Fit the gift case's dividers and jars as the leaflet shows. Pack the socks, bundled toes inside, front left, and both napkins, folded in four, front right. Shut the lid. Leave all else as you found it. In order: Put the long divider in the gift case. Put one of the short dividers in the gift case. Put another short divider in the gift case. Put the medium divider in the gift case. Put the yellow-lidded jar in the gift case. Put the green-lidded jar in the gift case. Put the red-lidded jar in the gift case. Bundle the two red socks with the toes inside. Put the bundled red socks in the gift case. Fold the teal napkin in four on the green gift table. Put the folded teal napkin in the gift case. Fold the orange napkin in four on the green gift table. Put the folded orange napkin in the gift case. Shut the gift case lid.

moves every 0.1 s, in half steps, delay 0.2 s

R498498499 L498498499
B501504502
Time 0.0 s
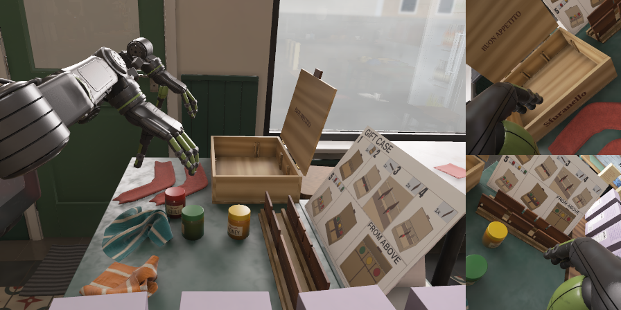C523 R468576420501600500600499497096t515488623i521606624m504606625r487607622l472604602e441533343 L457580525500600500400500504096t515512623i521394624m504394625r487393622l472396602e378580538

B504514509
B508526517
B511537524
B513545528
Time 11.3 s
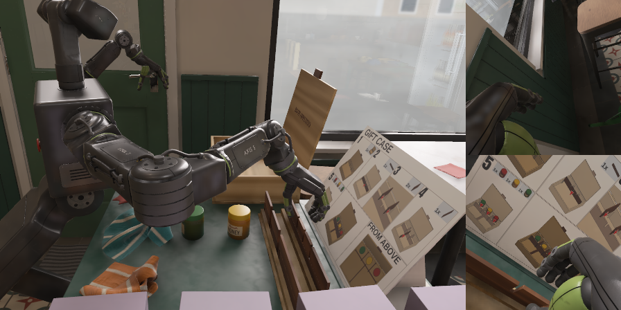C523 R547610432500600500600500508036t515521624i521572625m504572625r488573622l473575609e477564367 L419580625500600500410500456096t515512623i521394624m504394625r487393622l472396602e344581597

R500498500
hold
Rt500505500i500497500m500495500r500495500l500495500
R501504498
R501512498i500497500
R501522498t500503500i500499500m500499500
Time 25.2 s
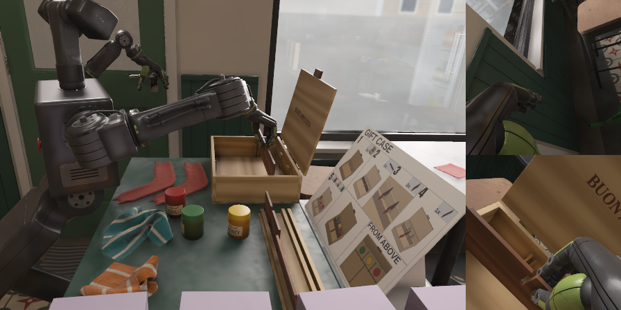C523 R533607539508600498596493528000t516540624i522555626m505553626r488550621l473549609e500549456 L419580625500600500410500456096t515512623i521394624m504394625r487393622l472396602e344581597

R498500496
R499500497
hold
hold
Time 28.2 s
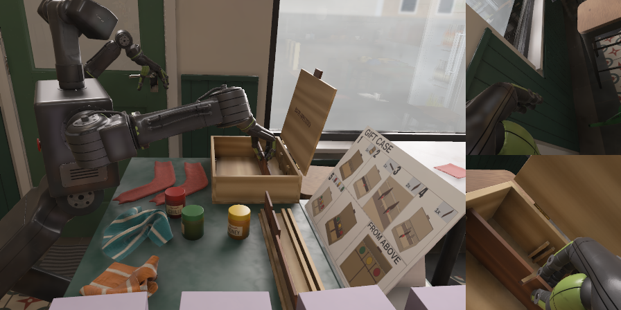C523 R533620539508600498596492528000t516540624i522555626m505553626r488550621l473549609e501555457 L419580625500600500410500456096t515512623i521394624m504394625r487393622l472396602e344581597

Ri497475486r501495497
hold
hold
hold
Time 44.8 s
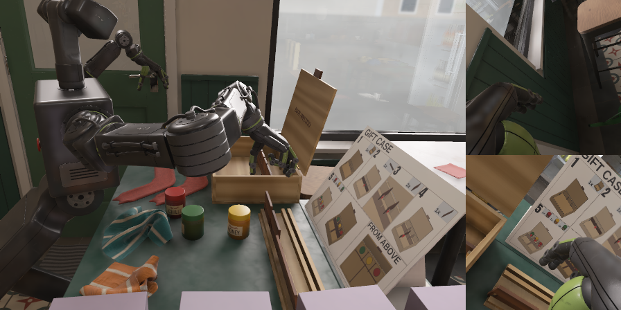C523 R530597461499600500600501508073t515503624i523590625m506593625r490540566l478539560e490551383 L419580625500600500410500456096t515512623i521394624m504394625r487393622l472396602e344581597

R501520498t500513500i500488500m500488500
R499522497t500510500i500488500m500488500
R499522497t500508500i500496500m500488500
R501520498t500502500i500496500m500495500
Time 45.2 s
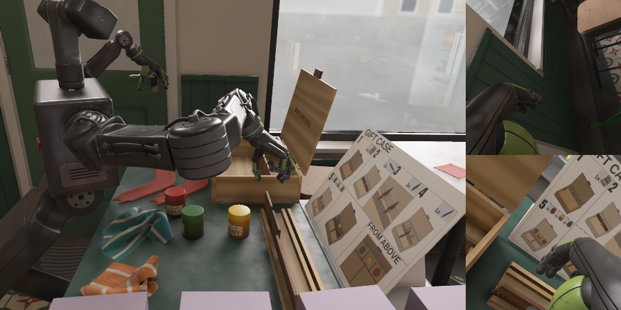C523 R530602461499600500600501508041t515520624i523574625m506578625r490540566l478539560e490552383 L419580625500600500410500456096t515512623i521394624m504394625r487393622l472396602e344581597

R500520500t500503500m500496500
R500520500t501507498i500496499m500497499r500500499l501500499e502502504
R500520500t500502500i500499500m500498500r500500499e502502504
R501520498t501508498i500496499m500496499r500500499e500500500
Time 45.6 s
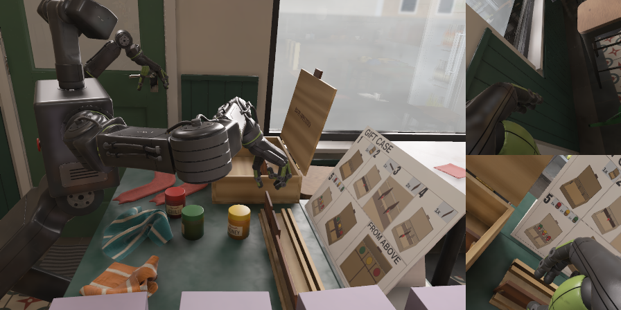C523 R530607461499600500600501508028t515525624i523568625m506569625r490540566l478539560e491554383 L419580625500600500410500456096t515512623i521394624m504394625r487393622l472396602e344581597

R501520498t500498501i500502501m500501501r500500501e502504501
R499520497i500501501m500501501r500500501
R499520497
R501522498
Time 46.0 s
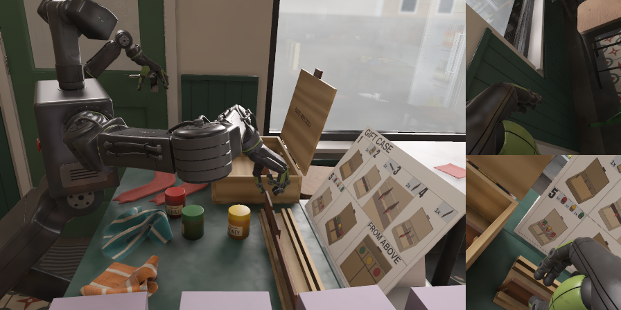C523 R530612461499600500600501508022t515529624i523567625m506567625r490540566l479539559e491555383 L419580625500600500410500456096t515512623i521394624m504394625r487393622l472396602e344581597

R500522500
R498520499
R499518497
R501516498
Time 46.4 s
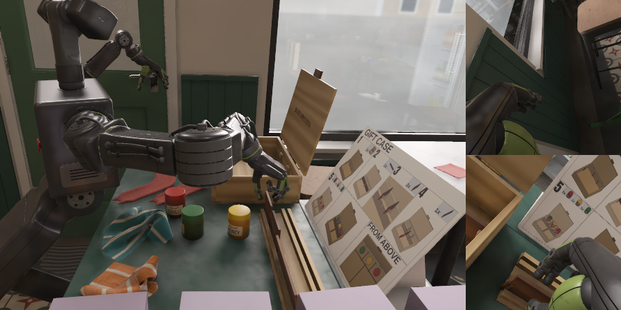C523 R530616461499600500600501508026t515527625i523567626m506568626r490540566l479539559e492556383 L419580625500600500410500456096t515512623i521394624m504394625r487393622l472396602e344581597

R501512498
R499508497
hold
hold
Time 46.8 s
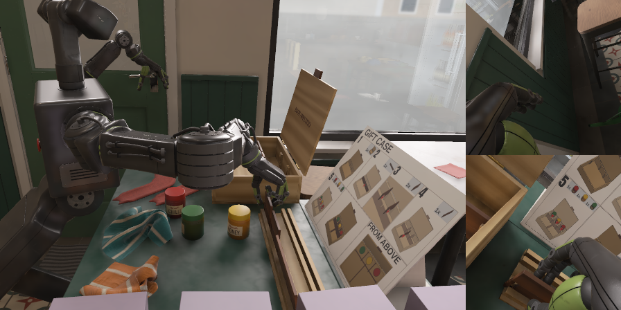C523 R530620461499600500600501508026t515527625i523567626m506568626r490540566l479539559e492558384 L419580625500600500410500456096t515512623i521394624m504394625r487393622l472396602e344581597

hold
Rt500506500i500494500m500494500
hold
Rt500505500i500493500m500494500
Rt500505500i500494500m500494500
Rt500505500i500493500m500494500
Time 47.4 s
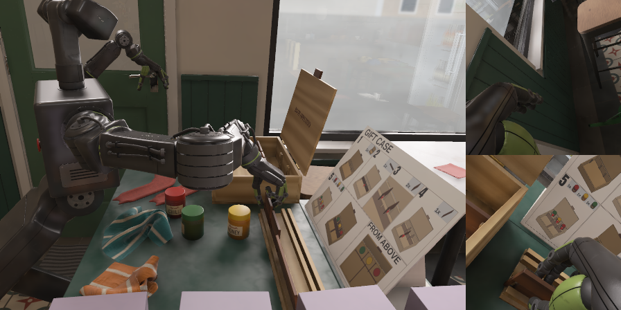C523 R530620461499600500600501508017t515531625i524563626m506563626r490540566l479539559e492558383 L419580625500600500410500456096t515512623i521394624m504394625r487393622l472396602e344581597

Rt500505500i500493500m500494500
Rt500505499i500493499m500494499
Rt500502499i500497499m500499499
R500500500t501517494i498492496m500494496r500500498l500500499
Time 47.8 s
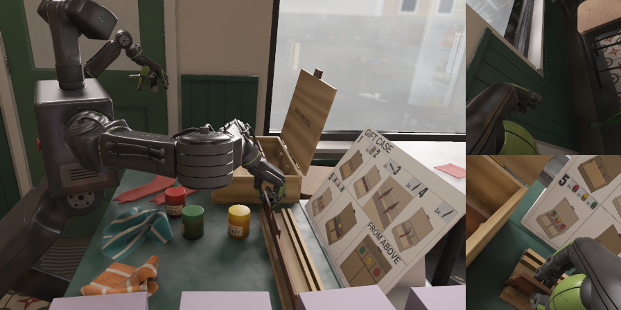C523 R530620461499600500600501508005t515536625i524555626m506556626r490540566l479539559e492558383 L419580625500600500410500456096t515512623i521394624m504394625r487393622l472396602e344581597

Rt503531485i496485493m499487492r500500497l500500498
Rt505539478i495480490m499483490r500500497l501500497
Rt505537479r500500497
Ri495479490m500483490r500500497l501501497
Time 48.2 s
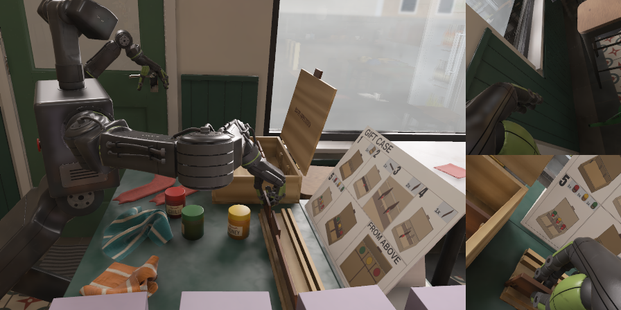C523 R530620461499600500600501508001t515538624i524554626m506554625r490540564l479539558e492558384 L419580625500600500410500456096t515512623i521394624m504394625r487393622l472396602e344581597

Rm500482490r500500497
Rr500500497l500500498
Rr500501497l500500498
hold
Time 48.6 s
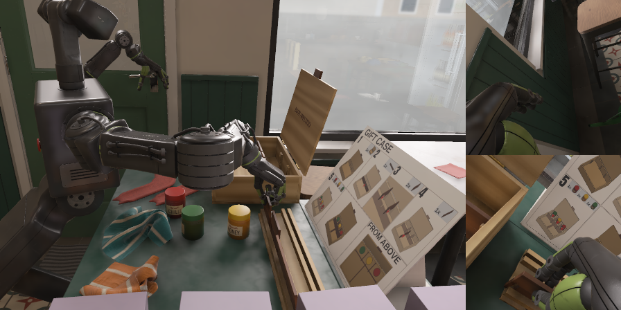C523 R530620461499600500600501508000t515539624i523554626m505554625r490540561l479540555e492558384 L419580625500600500410500456096t515512623i521394624m504394625r487393622l472396602e344581597

R498494499
R498482499i495478489r500501498l500501499
R499464497
R498448499
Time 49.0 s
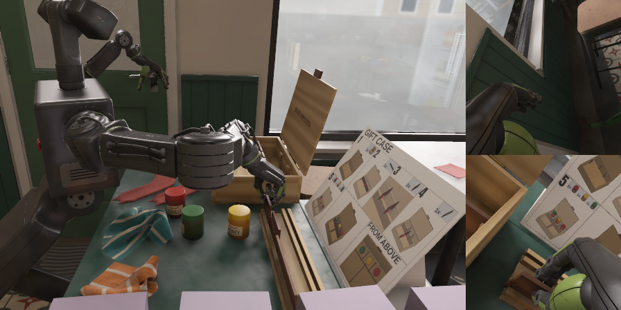C523 R530620461499600500600501508000t515539624i523554626m506554625r490541558l479540553e492558384 L419580625500600500410500456096t515512623i521394624m504394625r487393622l472396602e344581597

R499434502500494500500r499501499l500501499e491472496
R501424506500488500500e489468495
R501424513500484500500e494478498
R501430517500480500500e498484503
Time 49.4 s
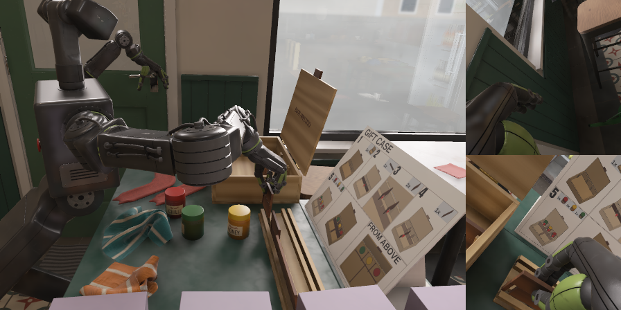C523 R530609461500600500600500510000t515540623i524554626m506554625r490542556l478541552e491554383 L419580625500600500410500456096t515512623i521394624m504394625r487393622l472396602e344581597

R502446525500478500500e502482511
R504470538500476500500e510484521
R504486548500474500500e515490524
R505496551500472500500e516492527
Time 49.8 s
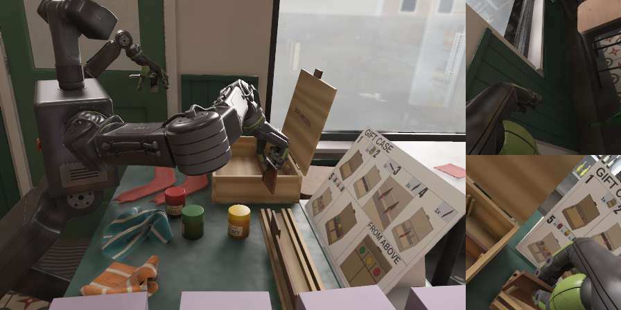C523 R530595465500600500597501524000t515540623i524554626m506554625r490542556l478542551e490550383 L419580625500600500410500456096t515512623i521394624m504394625r487393622l472396602e344581597

R505498551501472498500e516492530
R504500553503472499500e516494530
R504500553502472501500
R504498553500472500500
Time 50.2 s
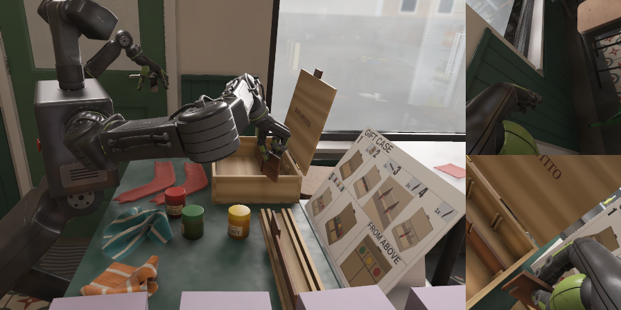C523 R531593477500600499590500544000t515540623i524554626m506554625r490542556l478542551e494547390 L419580625500600500410500456096t515512623i521394624m504394625r487393622l472396602e344581597

R504498553501472498500
R505498551501472498500
R505498551502472501500t506535480r500501500
R505498551502472501500
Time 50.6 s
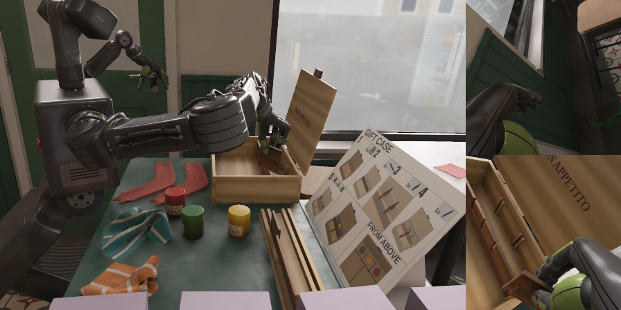C523 R532593489500600499578500562000t515540623i524554626m506554625r490542556l478542551e498547398 L419580625500600500410500456096t515512623i521394624m504394625r487393622l472396602e344581597

R503500550501472498500
R502498552501472498500e512498541
R504498553502474501500
R505498551502474501500
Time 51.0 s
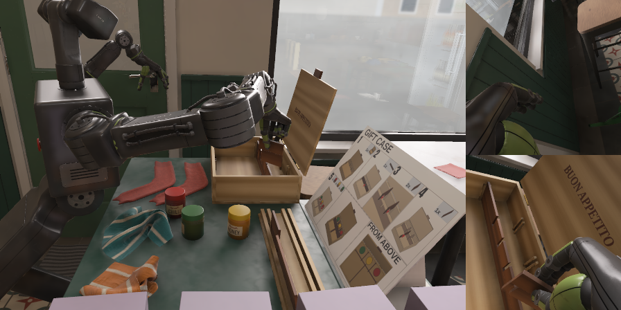C523 R533593501500600499563501578000t515540623i524554626m506554625r490543556l478542551e501548407 L419580625500600500410500456096t515512623i521394624m504394625r487393622l472396602e344581597

R503498550501472498500
R505498551501472498500
R504498553500472500500
R502498552500472500500
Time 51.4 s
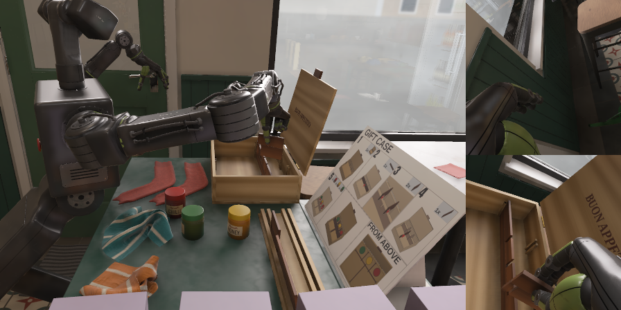C523 R534593513500600499545501589000t515540623i524554626m506554625r490543556l478542551e504549418 L419580625500600500410500456096t515512623i521394624m504394625r487393622l472396602e344581597

R503498550501472498500
R505498551503472499500
R505500551502472501500
R506502554501472498500
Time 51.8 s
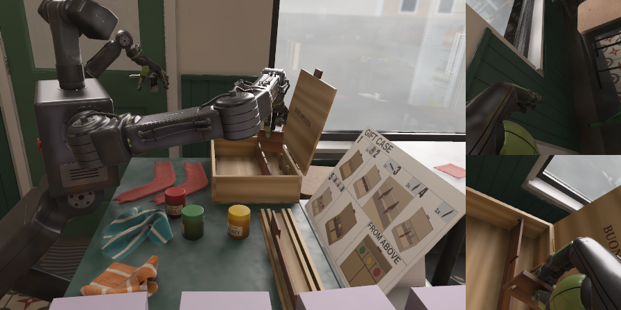C523 R534593526500600499525501597000t515540623i524554626m506554625r490543556l478542551e506552430 L419580625500600500410500456096t515512623i521394624m504394625r487393622l472396602e344581597

R508508553501474498500
R512514551500476500500
R510516543500480500500
R508512529501486498500
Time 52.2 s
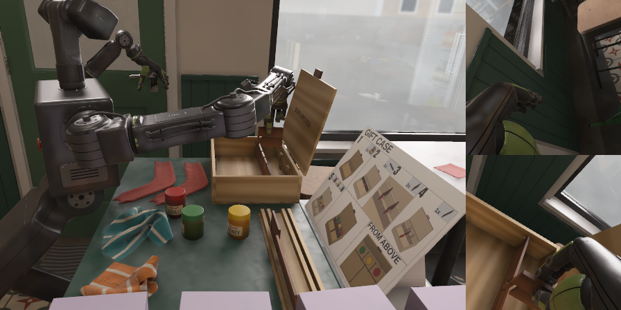C523 R536594536500600500506500600000t515540623i524554626m506554625r490543556l478542551e505557447 L419580625500600500410500456096t515512623i521394624m504394625r487393622l472396602e344581597

R506506513501492498500
hold
hold
hold
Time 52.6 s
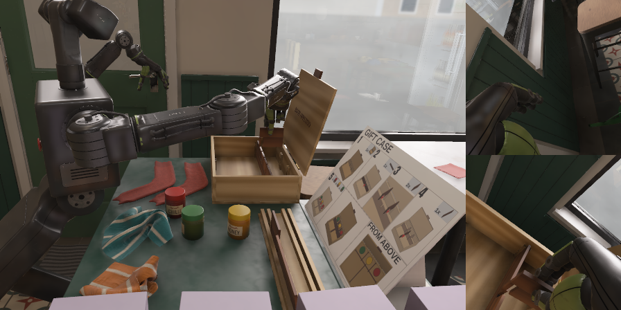C523 R538597545500600500492500600000t515540623i524554626m506554625r490543556l478542551e501560460 L419580625500600500410500456096t515512623i521394624m504394625r487393622l472396602e344581597

hold
hold
hold
R497496498
hold
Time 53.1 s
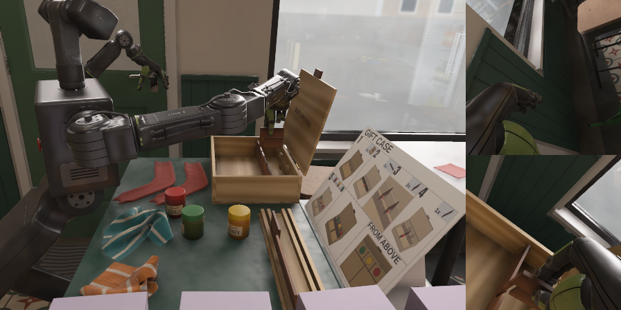C523 R538597545500600500492500600000t515540623i524554626m506554625r490543556l478542551e501560461 L419580625500600500410500456096t515512623i521394624m504394625r487393622l472396602e344581597

R498496496
hold
Rt506535481i494477488m498482489
hold
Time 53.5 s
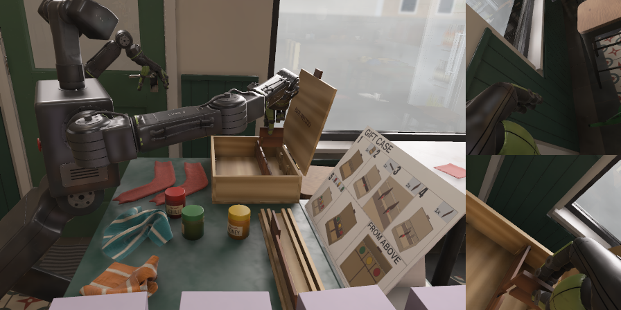C523 R538597545500600500492500600000t515540623i524554626m506554625r490543556l478542551e501560460 L419580625500600500410500456096t515512623i521394624m504394625r487393622l472396602e344581597

hold
R499498497
R499498497503500499500
R499500494
R499500494503502499500
R501498496504502501500
R501498496504500501500
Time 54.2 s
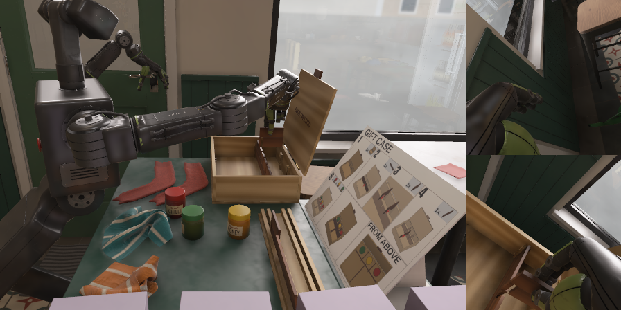C523 R538597545500600501492499600000t516539624i524554626m507554625r490543556l478542551e501560459 L419580625500600500410500456096t515512623i521394624m504394625r487393622l472396602e344581597

R501500496504500501500
R501500496
R501498496504502501500
R501498496e503498492
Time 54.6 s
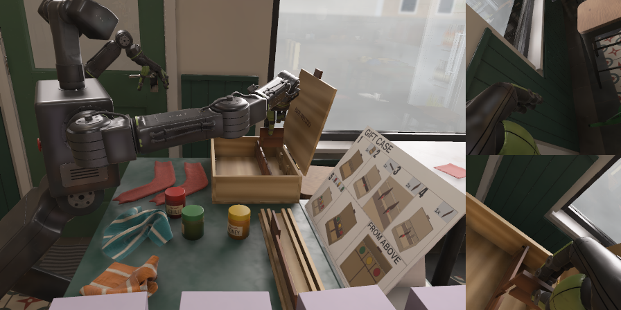C523 R538598545500600504493496600000t516539624i524554626m507554625r490543556l478542551e502561457 L419580625500600500410500456096t515512623i521394624m504394625r487393622l472396602e344581597

R499500494503500499500e503496495
R498502496503500499500
R499506497
R501508496
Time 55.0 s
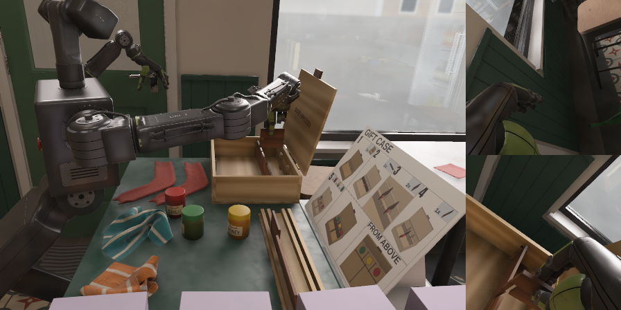C523 R538598545500600506493494600000t516539624i524554626m507554625r490543556l478542551e503561455 L419580625500600500410500456096t515512623i521394624m504394625r487393622l472396602e344580597

R499508497
R499508497
R499506497
R499506497
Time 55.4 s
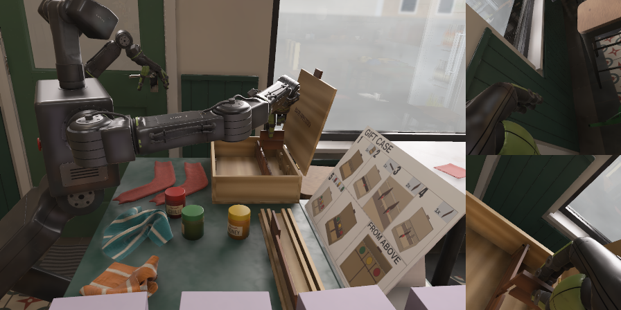C523 R538600545500600507494493600000t516539624i524554626m507554625r490543556l478542551e503562454 L419580625500600500410500456096t515512623i521394624m504394625r487393622l472396602e344581597

R499508497
R498508496
R498506496t507535481m497481489
R499504497
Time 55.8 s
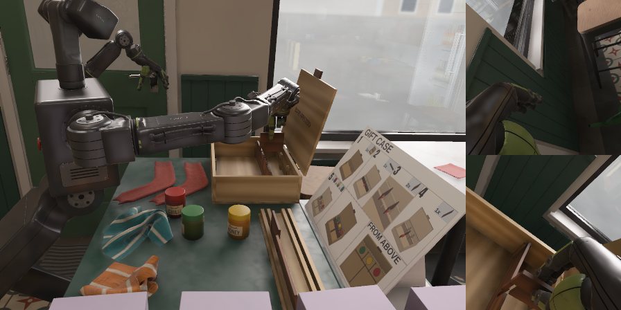C523 R539602545500600507494493600000t516539624i524554626m507554625r490543556l478542551e504563454 L419580625500600500410500456096t515512623i521394624m504394625r487393622l472396602e344581597

hold
hold
hold
hold
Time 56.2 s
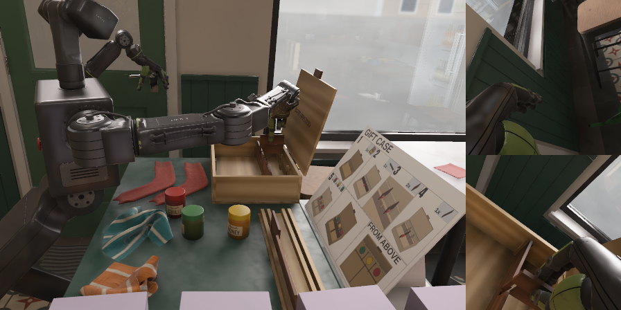C523 R539603545500600507494493600000t516539624i524554626m507554625r490543556l478542551e504564454 L419580625500600500410500456096t515512623i521394624m504394625r487393622l472396602e344581597

hold
R498498499502498501500
hold
R499500497500498500500
R499498497500498500500
R499498497502498501500
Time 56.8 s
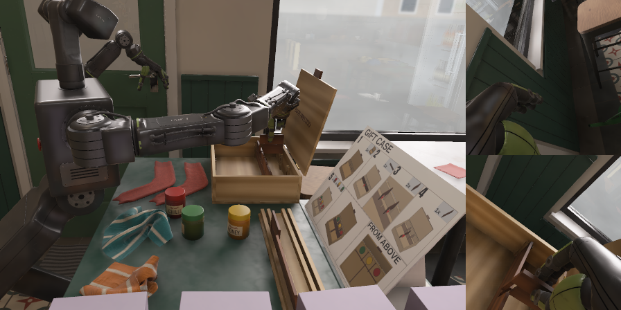C523 R538604545499600507493493599000t516539624i524554626m507554625r490543556l478542551e504565454 L419580625500600500410500456096t515512623i521394624m504394625r487393622l472396602e344581597

R499498497502496501500
hold
R498498499500498500500
R498498499500498500500
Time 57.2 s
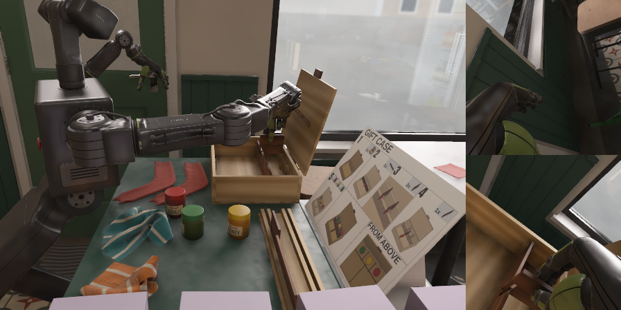C523 R539604545498600508491492599000t516539624i524554626m507554625r490543556l478542551e503565455 L419580625500600500410500456096t515512623i521394624m504394625r487393622l472396602e344581597

R497500498
R498504496
R499506497
R499506497
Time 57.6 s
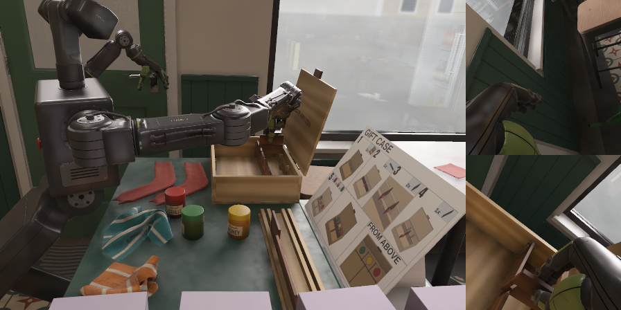C523 R538604545498600508489492599000t516539624i524554626m507554625r490543556l478542551e503565456 L419580625500600500410500456096t515512623i521394624m504394625r487393622l472396602e344581597

R499506497
R499506497
R499504497
R499502497t506534481m498482489
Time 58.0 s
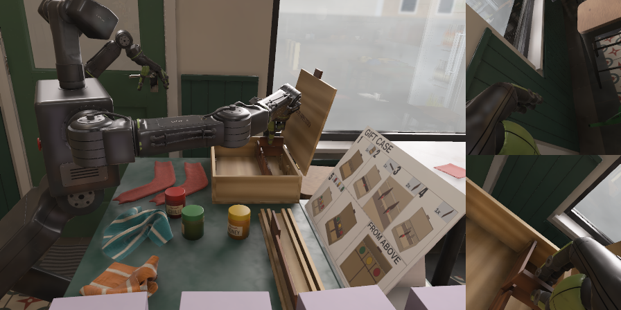C523 R538606545498600507489492599000t516539624i524554626m507554625r490543556l478542551e503566455 L419580625500600500410500456096t515512623i521394624m504394625r487393622l472396602e344581597

R499502497
hold
hold
hold
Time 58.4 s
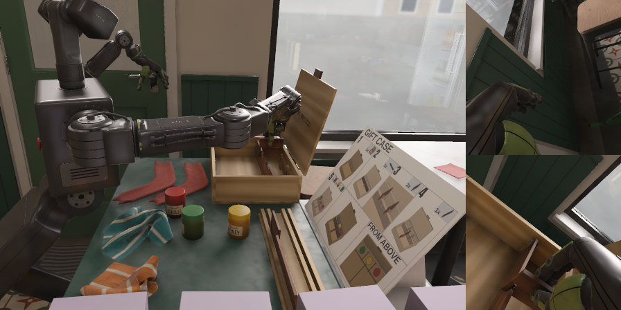C523 R538607545498600507489492599000t516539624i524554626m506554625r490543556l478542551e503567455 L419580625500600500410500456096t515512623i521394624m504394625r487393622l472396602e344581597

R499498497
R499502497
R498506496
R497508498
R499508497
R499508497
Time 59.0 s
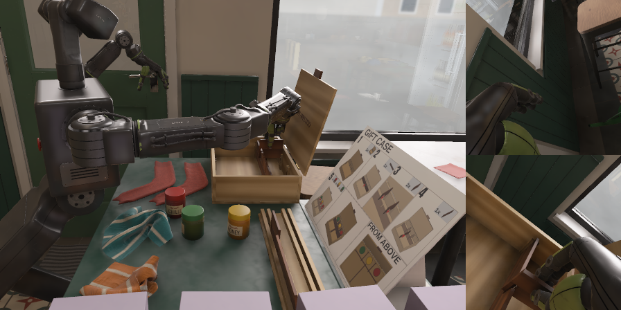C523 R538608545498600508489492599000t516539624i524554626m506554625r490543556l478542551e503568455 L419580625500600500410500456096t515512623i521394624m504394625r487393622l472396602e344581597

R499508497
R498508496t505534482m499483490
R498508496
R499508497
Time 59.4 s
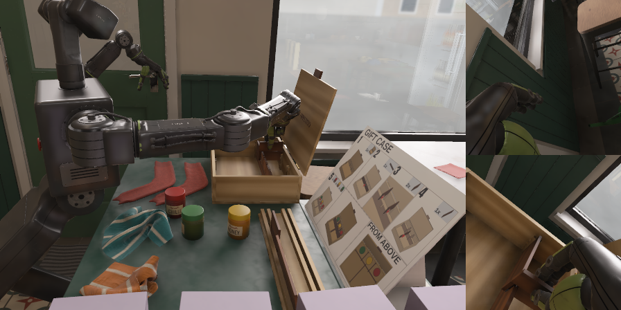C523 R538611545498600507489492599000t516539624i524554626m506554625r490543556l478542551e503569455 L419580625500600500410500456096t515512623i521394624m504394625r487393622l472396602e344581597

R499508497
R498508499
R498508499
R499508497
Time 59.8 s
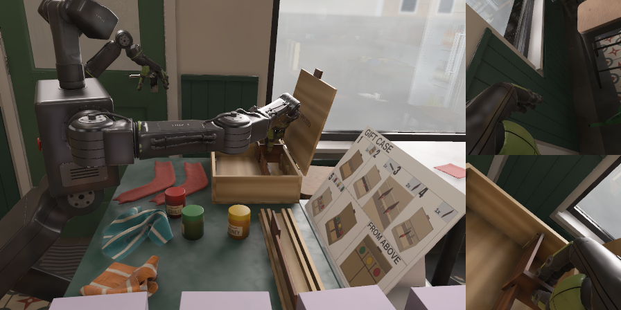C523 R538613545498600507489492599000t516539624i524554626m506554625r490543556l478542551e503570455 L419580625500600500410500456096t515512623i521394624m504394625r487393622l472396602e344581597

R499508497
R499508497
R498508496
R498508496
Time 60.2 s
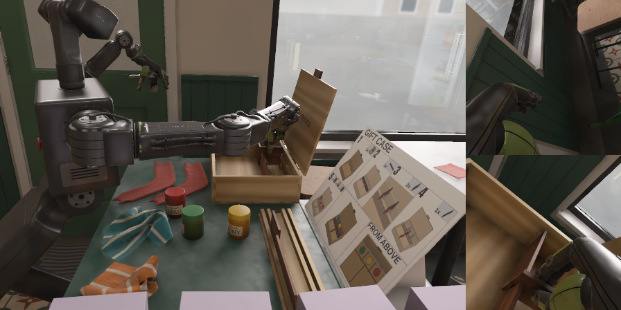C523 R538616545498600508489492599000t516539624i524554626m506554625r490543556l478542551e503572455 L419580625500600500410500456096t515512623i521394624m504394625r487393622l472396602e344581597

R499508497
R499508497
R499508497
R499508497e499500502
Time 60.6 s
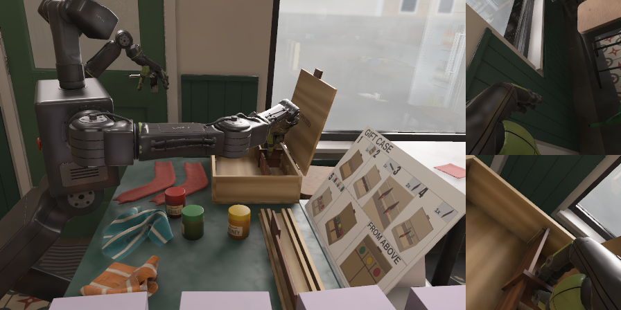C523 R538618545498600508489492599000t516539624i524554626m506554625r490543556l478542551e503573455 L419580625500600500410500456096t515512623i521394624m504394625r487393622l472396602e344581597

R499508497e499498502
R499506497
hold
R499506497
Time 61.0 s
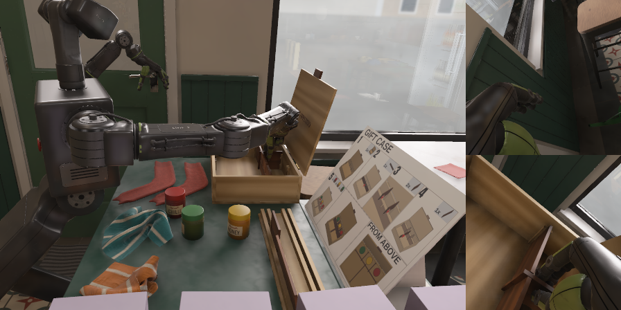C523 R538620545498600508489492599000t516539624i524554626m506554625r490543556l478542551e503573455 L419580625500600500410500456096t515512623i521394624m504394625r487393622l472396602e344581597

hold
R499498497500500500500
hold
hold
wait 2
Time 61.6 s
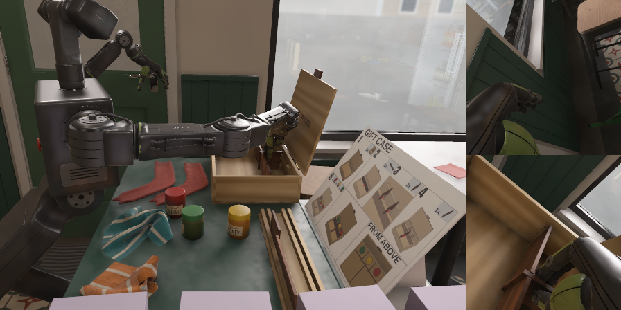C523 R539620545498600508489492599000t516539624i524554626m506554625r490543556l478542551e503573455 L419580625500600500410500456096t515512623i521394624m504394625r487393622l472396602e344580597

hold
Rt504529486i495480490m499485491
Rt501513496i498491497m500494497
Rt500499500i500501500m500501500
Rt500498500i500503500m500503500
R498500496t500496500i500505500m500504500
Rt500487500i499515500m500514500r500499502l500499503
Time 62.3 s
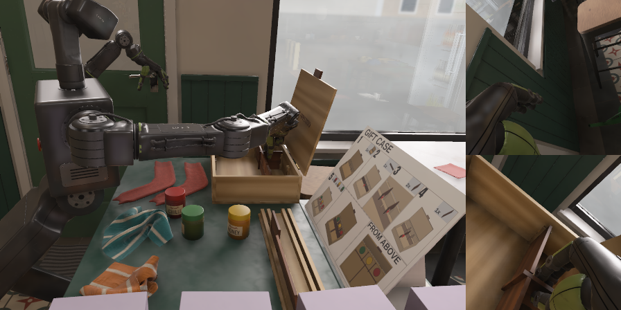C523 R539620545498600508489492599003t516537624i524555626m506555625r490543556l478542551e503573455 L419580625500600500410500456096t515512623i521394624m504394625r487393622l472396602e344581597

Ri499513499m500512500r500498506
Rt500493500i500507499r500500505l501498506
Rm500502500r500499503
Rr500500502l500500503
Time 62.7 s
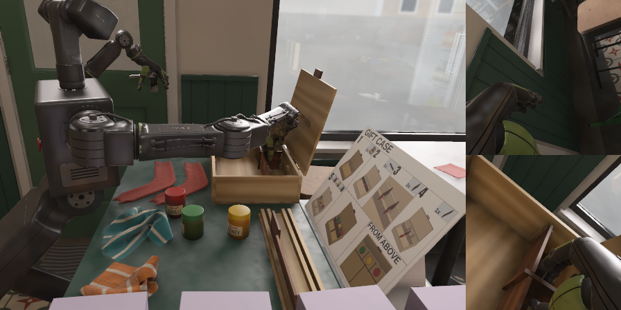C523 R538620545498600508489492599028t516526624i523569625m506568625r490541560l478541554e504573454 L419580625500600500410500456096t515512623i521394624m504394625r487393622l472396602e344581597

Rr500500502l500500502
Rr500500502
Rr500500502
Rl501500501
Rr500500501
R499496497r500499501
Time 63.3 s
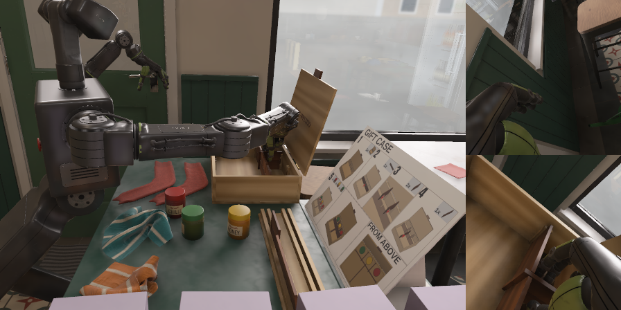C523 R538620545498600508489492599028t516525624i524569625m506569625r490541565l479539559e504573454 L419580625500600500410500456096t515512623i521394624m504394625r487393622l472396602e344581597

R499488497
R498476499
R499458497
R499440494
R495438482497506501500
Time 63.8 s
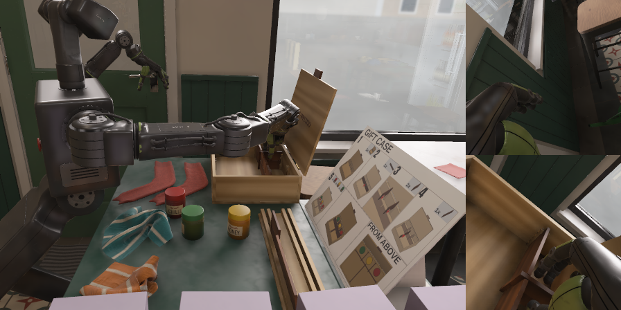C523 R538617545498600508489492599028t516525624i524569625m506569625r490540566l479539560e504572454 L419580625500600500410500456096t515512623i521394624m504394625r487393622l472396602e344581597

R491444470496514499500
R490454457496522499500
R487464446494526501500e510456430
R486472441493528500500e506456432
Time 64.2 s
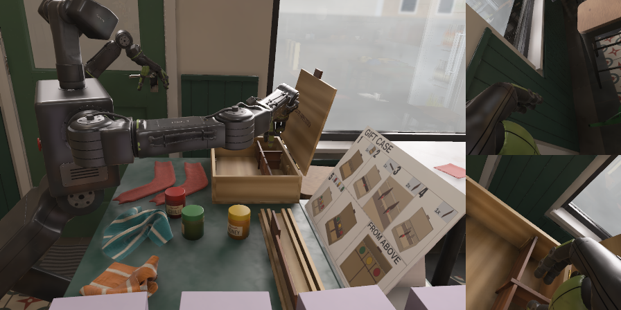C523 R537604541499600506497494600028t516525624i524569625m506569625r490540566l479539560e505566450 L419580625500600500410500456096t515512623i521394624m504394625r487393622l472396602e344581597

R484474440493528500500e503464437
R488480435494530501500e499470432
R494488429497530501500e495472430
R496494426499530502500e492480428
